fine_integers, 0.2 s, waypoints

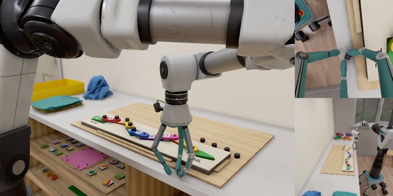R 289 -333 18, 0 0 -100, 52 -86 0, 22, tips 0 -18 199, 15 8 199, -15 9 199. Base. Camera -327 -532 409, 88 40 -26, 41 -91 -2
28869,-33307,1811,-30258,-8438,65,2232,0,-1816,19895,1500,804,19909,-1530,852,19909,0,0,0

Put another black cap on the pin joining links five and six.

28914,-33329,1303,-30260,-8432,67,2597,0,-1950,19969,1682,953,20008,-1689,966,19993,1,-2,0
